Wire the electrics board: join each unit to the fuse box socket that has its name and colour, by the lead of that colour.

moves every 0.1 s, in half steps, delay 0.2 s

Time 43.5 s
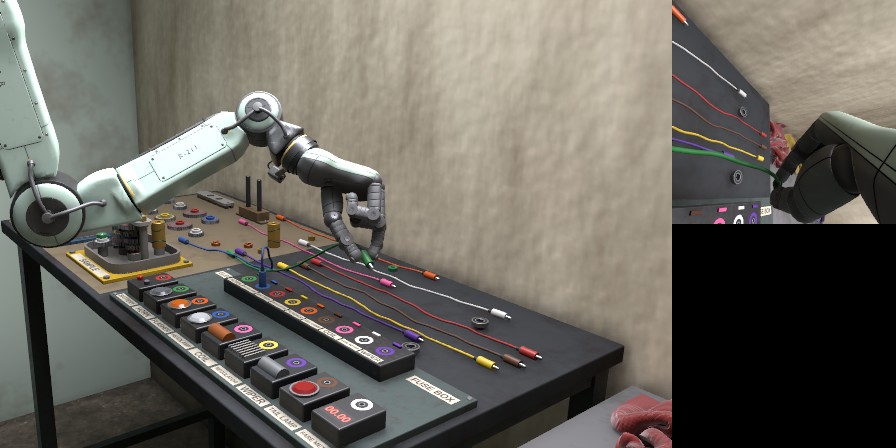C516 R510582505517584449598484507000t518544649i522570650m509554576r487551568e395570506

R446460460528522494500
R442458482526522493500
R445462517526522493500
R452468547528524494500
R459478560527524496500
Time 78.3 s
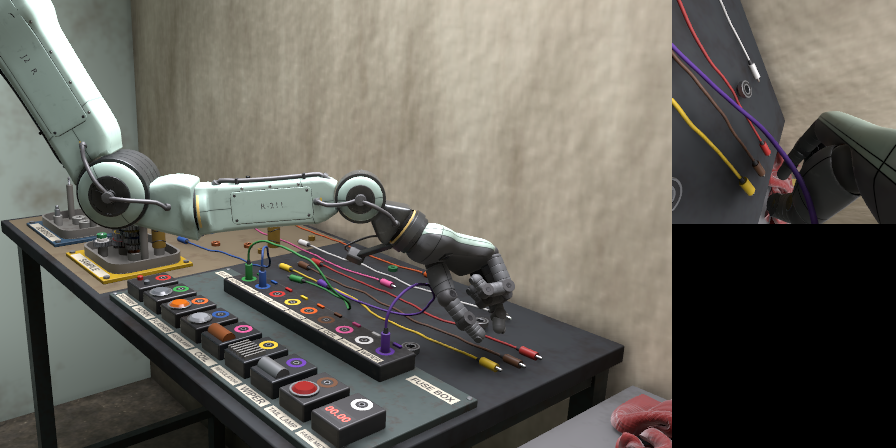C516 R555605485538577449586491551010t519536649i521576650m508553589r487548580e423560499

R496526507478502487500
R495528506476502486500
R496526504478502487500
R498522504481502488500
R498520504483502489500
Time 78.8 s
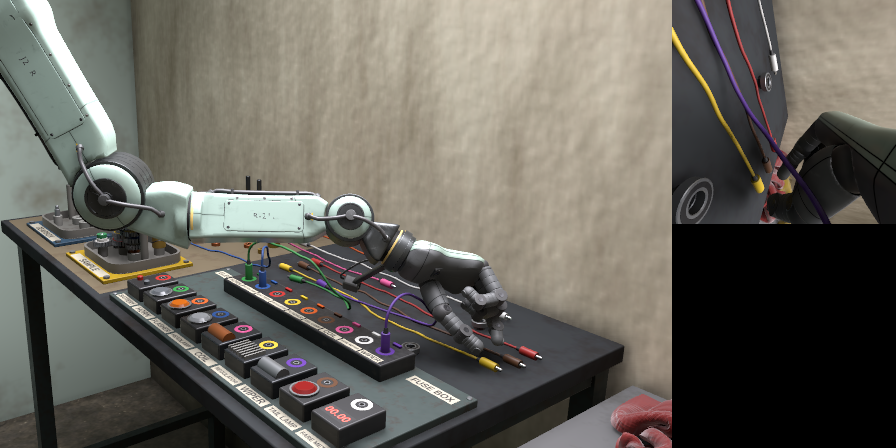C516 R555611486543563436586492550010t519536649i521576650m508553589r487548580e421561502

R498522504486500493500
R498526504489500495500
R499524502
R499512502
R500502500
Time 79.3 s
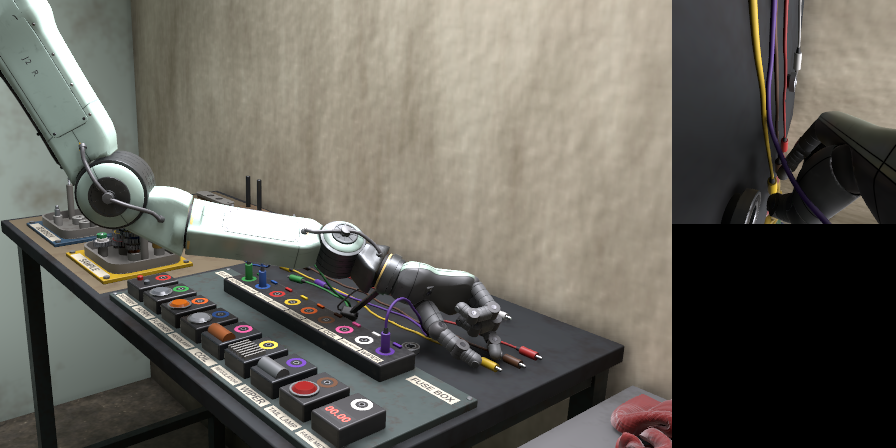C516 R555617486547551428586492550010t519536649i521576650m508553589r487548580e421561504

hold
Rt501500500
hold
hold
R501500498
Rt501500500
R499500497
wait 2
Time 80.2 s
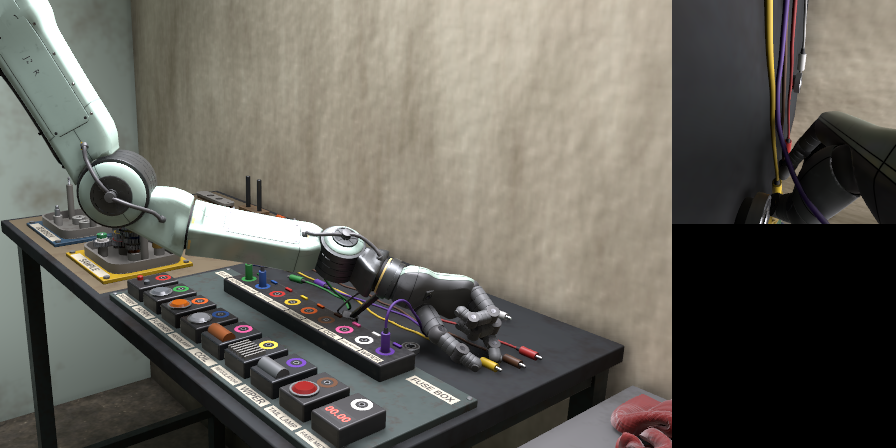C516 R555618486547551428586492550009t519536649i521576650m508553589r487548580e421561504

R500504500t501501500i500499500
R500510500t500504500i500496500
Ri500495500
Rt502504500i500495500
Rt503505500i501494500
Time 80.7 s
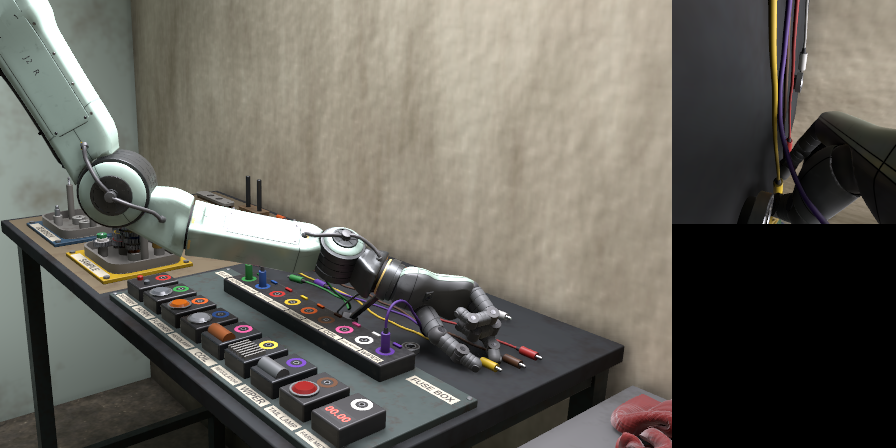C516 R555618486547550428586492550008t517537648i521575650m508553589r487548580e421561504

R500506500500500500500i501494500
R498506499t502504500i501493499
Rt502501500i501495499
Rt502506499i501491498m500500499r500500499
Rt503510497i502487496m500500496r500500496
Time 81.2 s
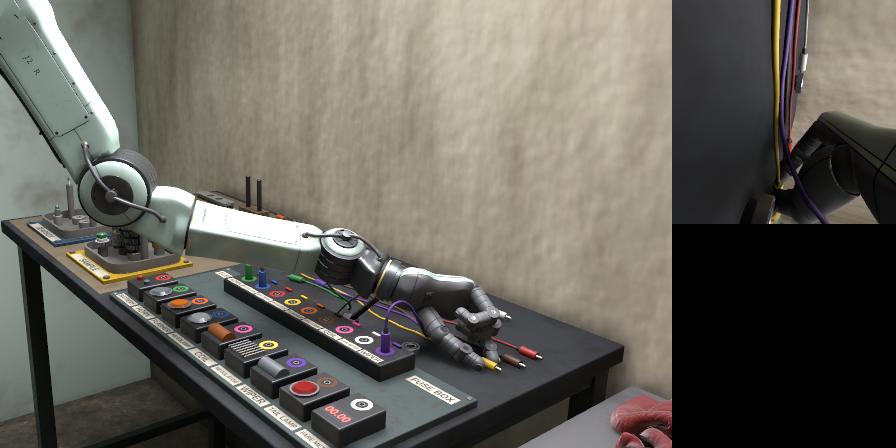C516 R555618486547550428586491550001t517541649i521571651m508553589r487548580e422561504

Rt503512497i503486496
R498504499i503486495m500500496r500500496
R498500499m500500496r500500497
R498496499i502486495m500500496r500500497
R498492499m500500496r500501497
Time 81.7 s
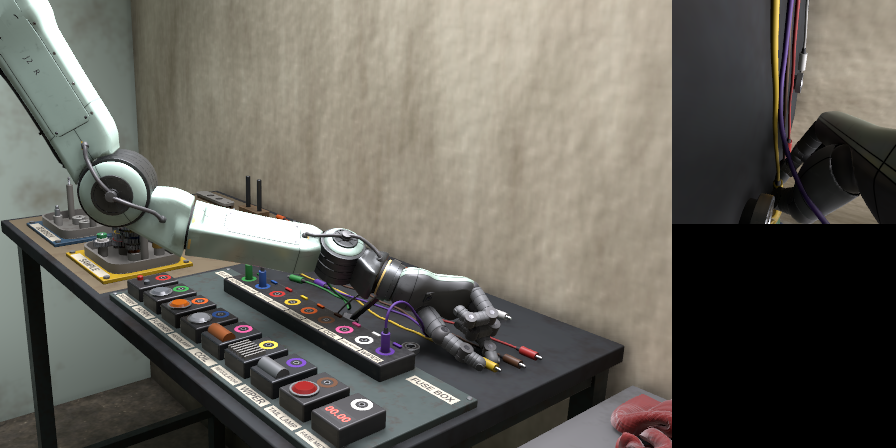C516 R555618486548550428586491550000t518543649i522569651m508553585r487548575e422561504

R500484500t502510497i501488496m500500496r500501497
R500474500t502507498i501491497r500501497
R500470500t501506499i501492498r500501498
R500482500m500500501r500501500
hold
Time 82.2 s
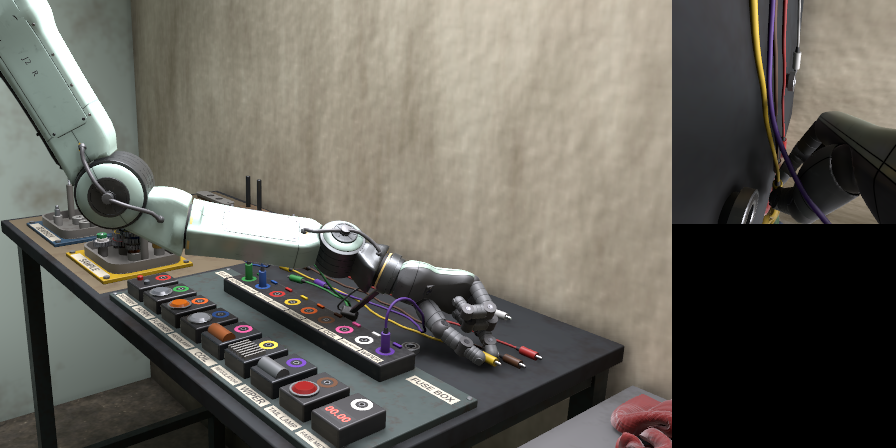C516 R555614486547550428586491550000t519542649i522568651m508553579r487549571e420562504

Rt501507498r500500501
R500498500
hold
hold
hold
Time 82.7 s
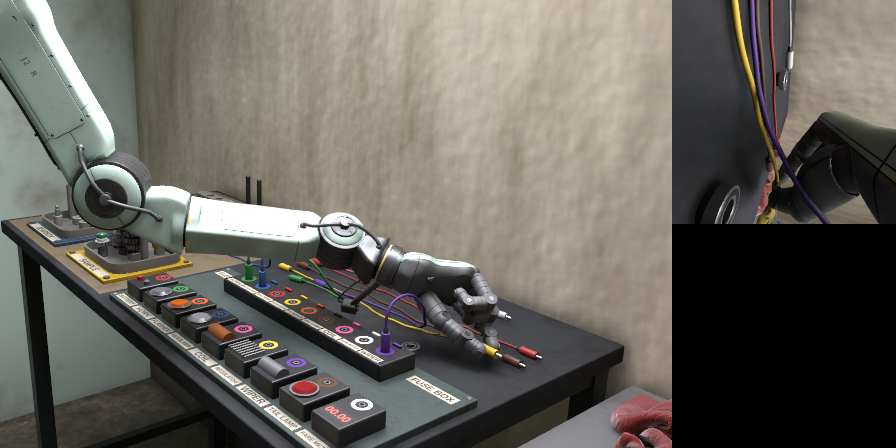C516 R555612486547550428586491550000t519541649i522568651m508553580r487550571e419562504

hold
R505486494507500504500
R511470488513500506500
R515460488515500510500t501508498i501491498m500500501r500500501
R516458486519500512500i501492498
R520452483521500511500
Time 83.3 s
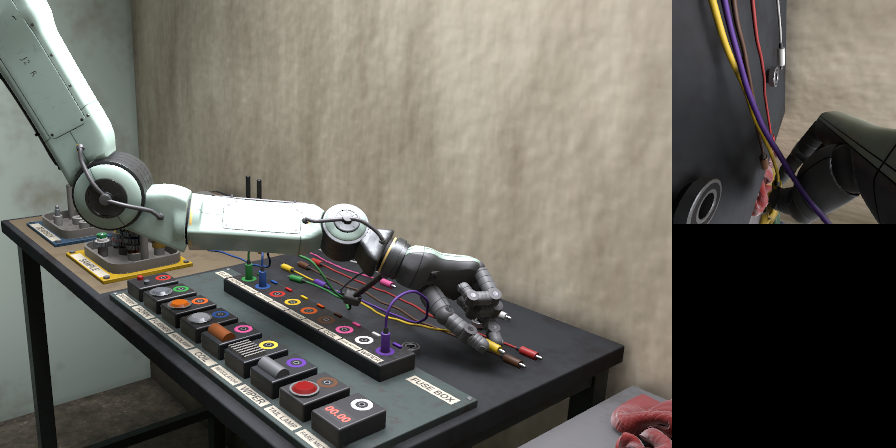C516 R556609485546555430586491550000t519541649i522568651m508553580r487550571e420562503

R522448484522500513500i502491497
R521444481524500514500
R506426474527506509500
R488410465528512503500t501510497i501490497m500500499r500500499
R478404455529516501500t501511497i501489496m500500498r500501498
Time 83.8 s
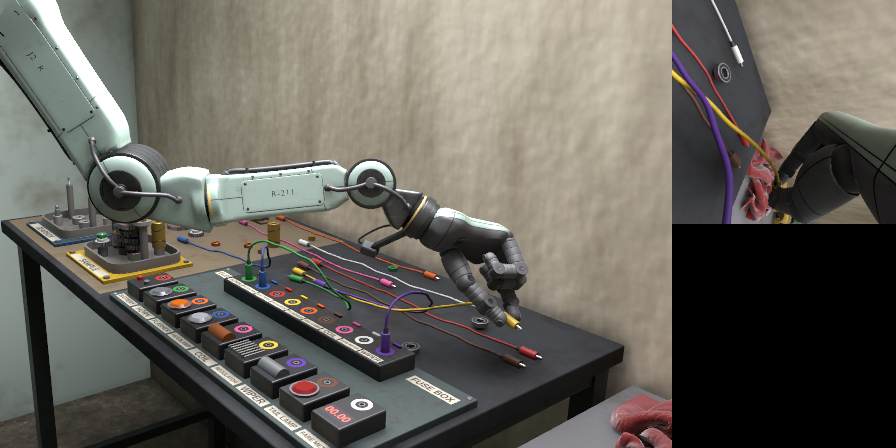C516 R561596481538572443587492548000t519541649i522568651m508553581r487550572e428557499

R471406447529518501500t501512497i501488496m500500497r500501497
R464416437530518502500i502487496m500501497
R457430429530520502500t501513496r500501498
R441448435530520502500m500501498
R423466452530520502500i502486495m500500499
